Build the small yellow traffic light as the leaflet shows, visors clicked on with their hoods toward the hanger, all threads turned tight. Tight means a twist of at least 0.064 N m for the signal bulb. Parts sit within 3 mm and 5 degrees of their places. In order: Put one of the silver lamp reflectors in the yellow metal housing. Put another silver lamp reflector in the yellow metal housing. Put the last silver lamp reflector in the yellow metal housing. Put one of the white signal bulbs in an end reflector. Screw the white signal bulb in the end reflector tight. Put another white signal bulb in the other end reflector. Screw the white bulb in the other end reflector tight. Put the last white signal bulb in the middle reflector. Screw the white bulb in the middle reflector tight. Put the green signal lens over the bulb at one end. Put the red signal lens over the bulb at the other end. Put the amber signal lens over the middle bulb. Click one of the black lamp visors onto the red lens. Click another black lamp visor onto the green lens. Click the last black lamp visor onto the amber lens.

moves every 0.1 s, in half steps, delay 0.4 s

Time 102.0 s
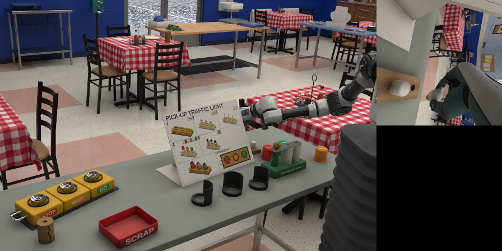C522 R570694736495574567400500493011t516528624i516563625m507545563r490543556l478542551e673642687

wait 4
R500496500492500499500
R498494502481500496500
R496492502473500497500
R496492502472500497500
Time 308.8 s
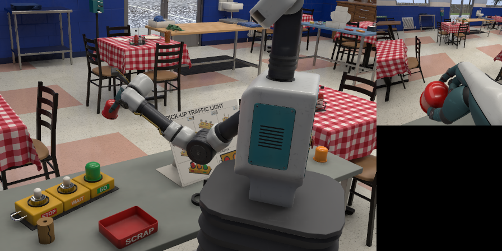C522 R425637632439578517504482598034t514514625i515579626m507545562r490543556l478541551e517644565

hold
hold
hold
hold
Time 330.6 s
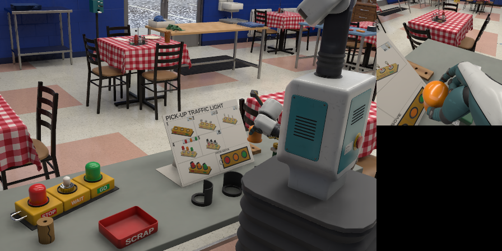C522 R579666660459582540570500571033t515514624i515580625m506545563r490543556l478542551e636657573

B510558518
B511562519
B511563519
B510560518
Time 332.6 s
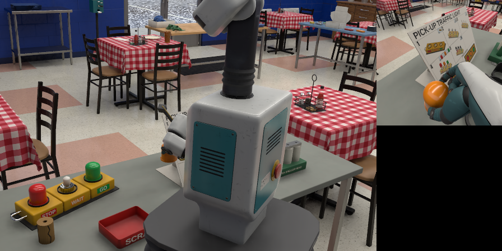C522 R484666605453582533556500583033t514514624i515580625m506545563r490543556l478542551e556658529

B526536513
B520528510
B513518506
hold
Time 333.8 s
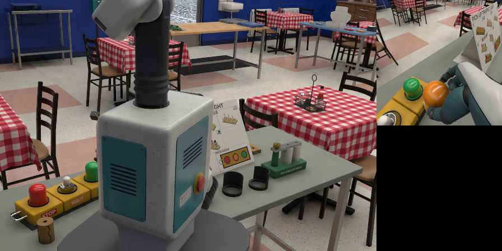C522 R435667585450582528549500587033t515514624i515580625m506545563r490543556l478542551e512657514

hold
hold
R478498498500496500500
R452500499500492500500
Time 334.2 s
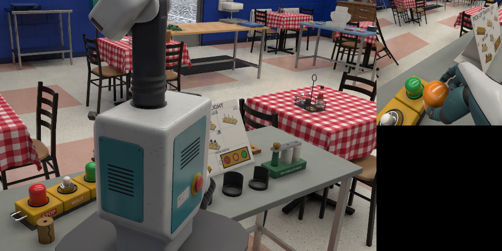C522 R433666584450582529549500587033t516514624i515580625m506545563r490543556l478542551e512657514

R422502501500488500500
R401504501500486500500
R388504503500482500500t500518497
R386508503500480500500
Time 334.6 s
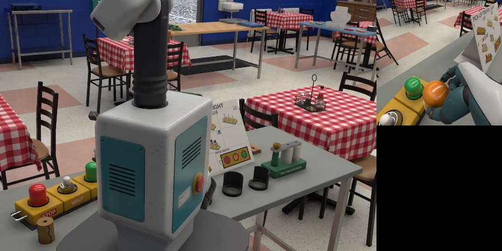C522 R431667584450582528548500588033t516514624i515580625m506545563r490543556l478542551e507659513

R400520503502484500500
R420536501502488500500
R456550499500492502500
R484556498500496502500
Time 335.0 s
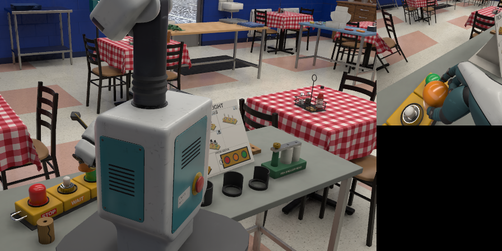C522 R414668585448582523540500592033t516514624i515580625m506545563r490543556l478542551e491660509

R502546498
R504530498
R504512498
R502504496
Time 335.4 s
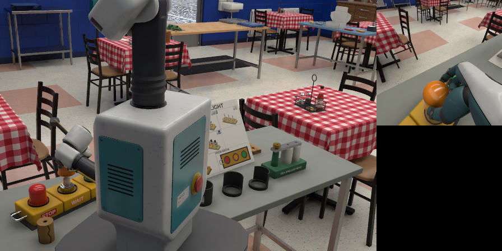C522 R397675585446582518531500595033t515514624i515580625m506545563r490543556l478542551e477659506

hold
hold
hold
hold
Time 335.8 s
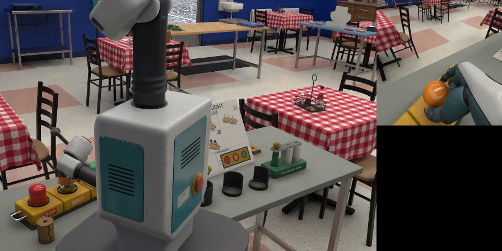C522 R397682586445582518531500595033t515514624i515580625m506545563r490543556l478542551e479660505

hold
R502496498
hold
R502496498
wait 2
R502498498
R502502498
R502506498
R502508498
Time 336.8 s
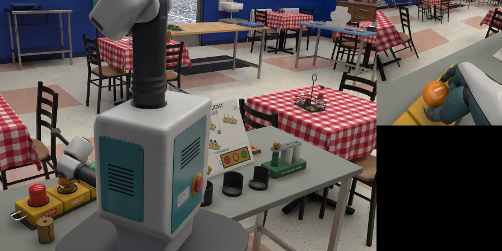C522 R398683585445582518531500595033t515514624i515580625m506545563r490543556l478542551e479660504

R502510496
R502510496
R502508498
R500508498
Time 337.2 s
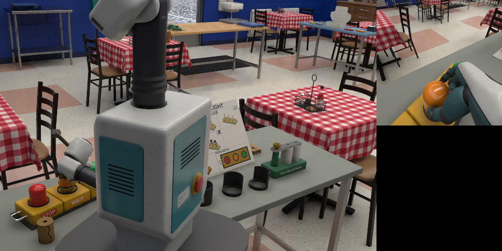C522 R398684586445582518531500595033t515514624i515580625m506545563r490543556l478542551e479660504

R500508498
R500508498
R502508498
R502508498
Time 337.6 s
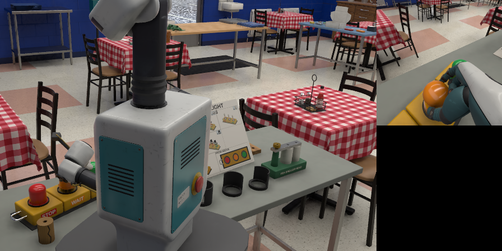C522 R398687585445582518531500595033t515514624i515580625m506545563r490543556l478542551e480660504

R500508496
R500506498
R502504498
R500496498500500500500
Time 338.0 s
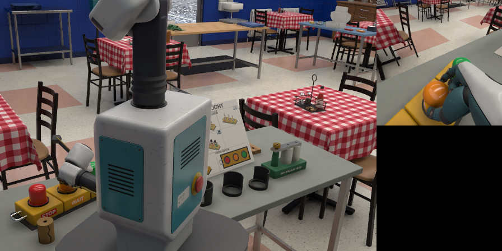C522 R398689585445582518531500595033t515514624i515580625m506545563r490543556l478542551e480661504

R502494498
hold
hold
hold
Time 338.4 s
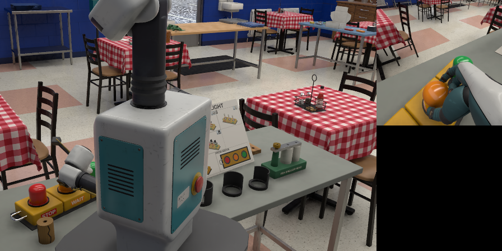C522 R398691585445582518531500595033t515514624i515580625m506545563r490543556l478542551e480660503

hold
Ri502483498
Rt500509499i501492499
Rt500499500i500501500
Rt500497500i500502500
Rt500496500i500504500
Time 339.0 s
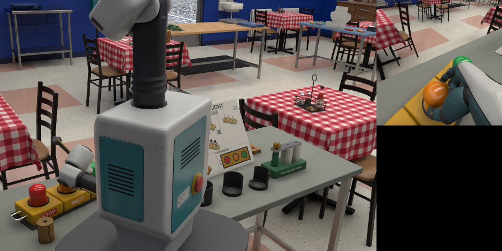C522 R398690585445582518531500595033t515514624i515580625m506545563r490543556l478542551e480661503

R502496498t500489500i500511500m500499503r500499502l500499501
Rt500481500i500518500m500499506r500499504l500499503
Rt500485500i500514500r500497505l500499503
Rm500500506r500499506l501499506
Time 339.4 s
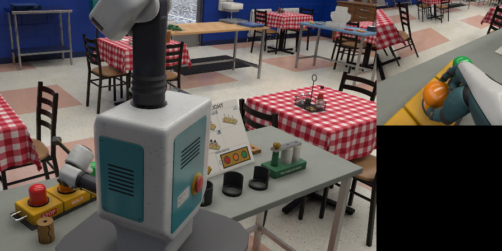C522 R398690585445582518531500595036t515512624i515582625m506545563r490543556l478542551e480661503

Rm500500506l500500504
Rr500500504
Rl500500502
Rm500500501r500500502
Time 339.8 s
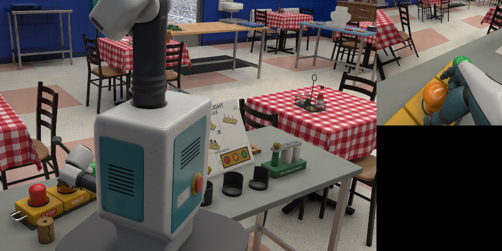C522 R398690585445582518531500595061t515495625i515599626m506544568r490541559l478541553e480661503

R500484498
R500466496r500500501
R500446498l501499501
R500436498
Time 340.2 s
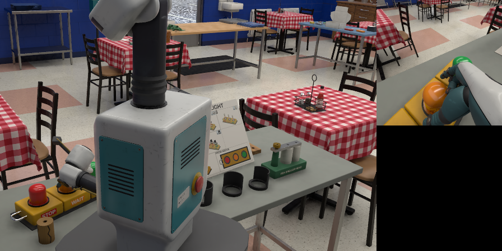C522 R398690585445582518531500595062t515494624i515599626m506544573r490540565l478540558e480661503

R500434498
R502444498
R502462498
hold
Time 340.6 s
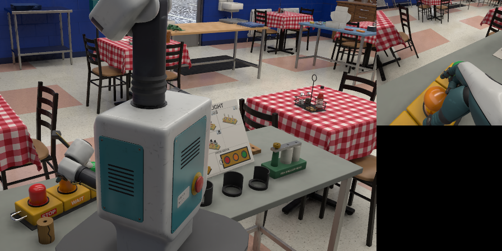C522 R398681585445582518531500595062t515494624i515599626m506544574r490540566l479539559e479660505

R500492498
hold
hold
Ri500501500m500500501
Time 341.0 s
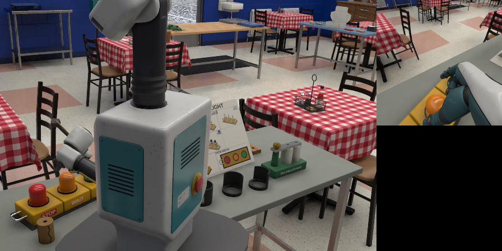C522 R398674585445582518531500595062t515494624i515599626m506544574r490540566l479539560e478659506

Rt500495499i501506498m500501507r500500502
Rt499485495i503517493m498514527r499503517l500499508
Rt499477489i504522488m497550540r496527543l498508531
Rt498476485i505528482m498572530r494567544l494544544
Rt501483486i504518487m500569510r495582523l488580522
Rt501491491i502509491m501541495r500561501l489576497
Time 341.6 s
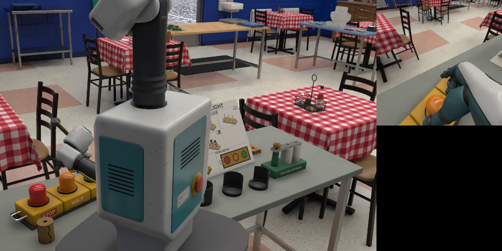C522 R398674585445582518531500595066t515492624i516602625m506544578r490540567l479539560e478659506

Rm500521493r503527492l495544482
Rr503513493l502512490
R504498500500498498500t500504505i500491508m500495506r501497504l505491508
R517498506500488498500t500512510i500488510m500488510r500492508l504491508
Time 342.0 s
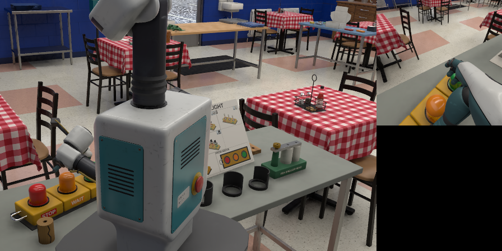C522 R398674585445582518531500595096t514465609i521629609m504617614r484610614l470596604e478659506

R534500516502476496500t500512509i500488510m500487510l502489509
R553502526501460494500t500512507i500486509m500487508r500489508l501489508
R568504535501448490500i500487508m500487507r500488507
R575502538501442490500i500487507m500487505r500488505
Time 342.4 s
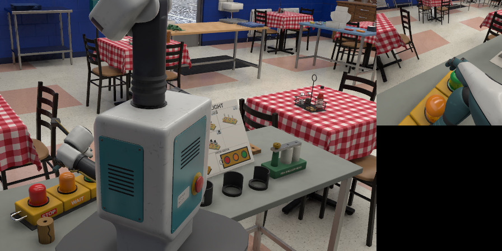C522 R398674586446582517530500596096t515466609i521626611m504626612r487625609l471616593e478659506

R577502538501440490500t500503502i500493504m500495503r500494503
R575502538503440490500t500504503i500495502m500496501r500496501
R574504536503440490500t500508504
R572504532503442490500t500506503
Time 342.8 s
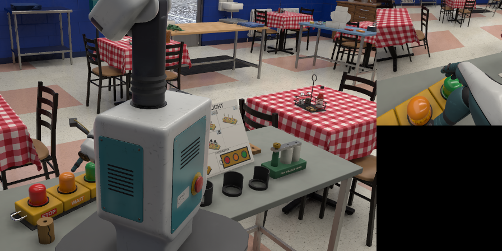C522 R410675591447585502501499600096t515479618i521610622m504609624r487610620l472603603e496657518

R570502528503446490500t500506502
R567502523505448491500t500504502
R566502517505448493500i500498500m500499500l500502499
R564502513506450495500i501500500l499500500
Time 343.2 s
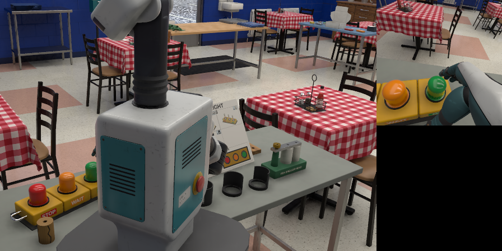C522 R425677598457589482460499591096t515485622i521603625m504604625r487604622l472602603e521639536

R562500513508452495500i500501500
R562500511508452495500l500499501
R566502511508448495500
R572502510509442495500
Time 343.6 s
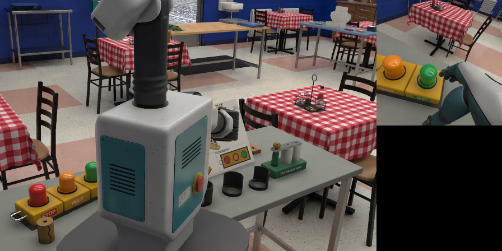C522 R441679603473592472426499568096t515490624i521601625m504603625r487604622l472603603e531613548

R573502506509438495500m500501500
R575500502510438497500
R576500498510438499500
R578498493512438501500
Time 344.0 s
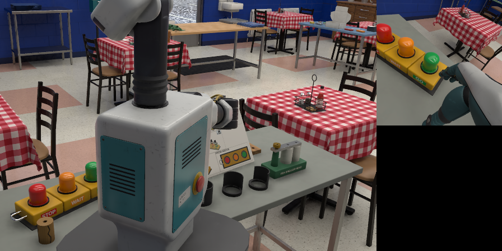C522 R455680606486594470407499538096t515491624i521602625m504603625r487604622l472601604e529610551

R577498489512438501500
R577496489512438501500
R577496487510440501500
R577496487510440501500
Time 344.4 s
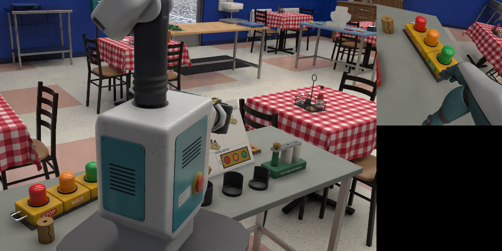C522 R469680607498596473400498501096t515491624i521602625m504603625r487604622l472601604e525612551

R577498485510440503500
R576500481510438503500
R576506475509438505500
R575510471507440507500
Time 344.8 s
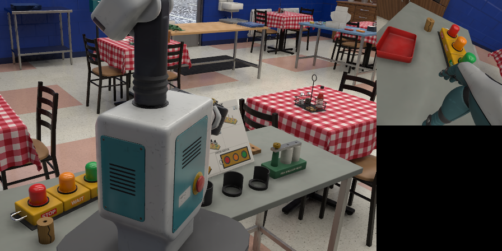C522 R485680606506598481408498460096t515491624i521602625m504604625r487604622l472601604e520613552

R573514470505440509500
R571514468505440509500
R567512468505442509500
R565510471505444508500
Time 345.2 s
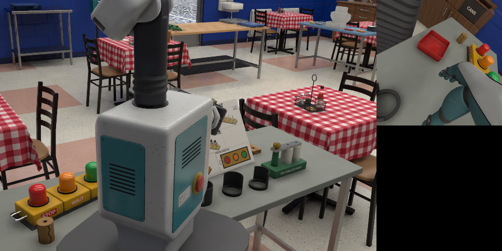C522 R500682604508599491433499426096t515491624i521602625m504604625r487604622l472601604e519613553

R556508476505452508500
R546506479505462506500
R532502482502474504500
R521500486500482502500
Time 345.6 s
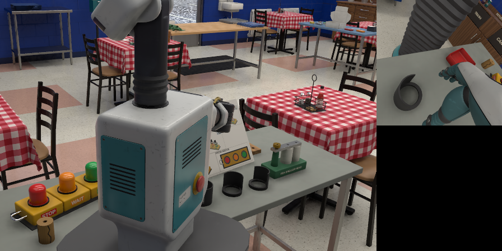C522 R514686599504600497468498405096t515491624i521602625m504604625r487604622l472601604e526611551

R509498491
hold
R499494494502500500500
hold
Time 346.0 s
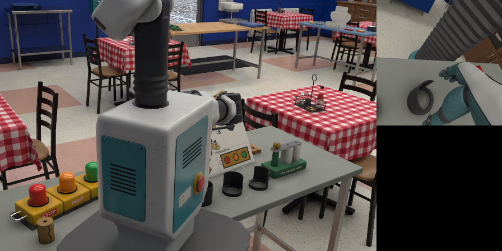C522 R523688596500600500494500400096t515491624i521602625m504604625r487604622l472601604e533605551

hold
hold
hold
hold
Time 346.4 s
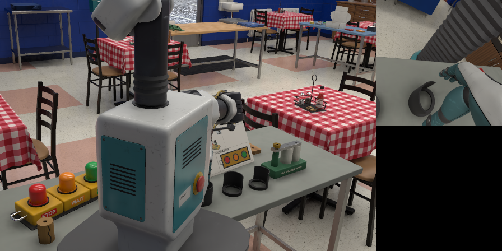C522 R524688596500600500495500400096t515491624i521602625m504604625r487604622l472601604e533604551

R499494492
R497494488
hold
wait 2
R500506496
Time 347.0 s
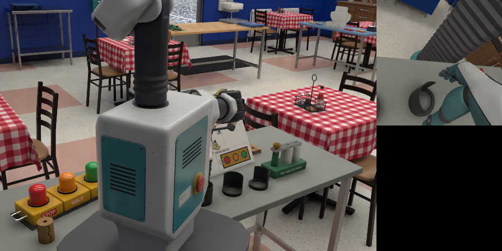C522 R524688595500600500495500400096t515491624i521602625m504604625r487604622l472601604e533603551

R500520496500498500500
R500534496
R498538496
R497536494
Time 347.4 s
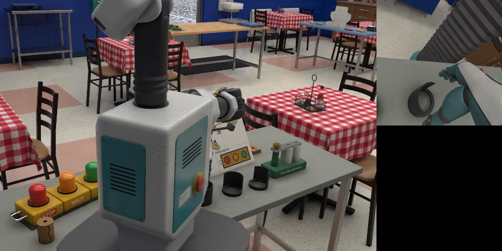C522 R524688595500600500495500400096t515491624i521602625m504604625r487604622l472601604e533602551

R497528494
R497512494
hold
R499494494
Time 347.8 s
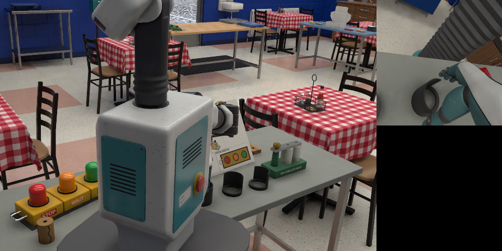C522 R524695596500600500496500400096t515491624i521602625m504604625r487604622l472601604e530613549

hold
hold
Rt500514501i500490500m500488500r500489500l500490505
hold
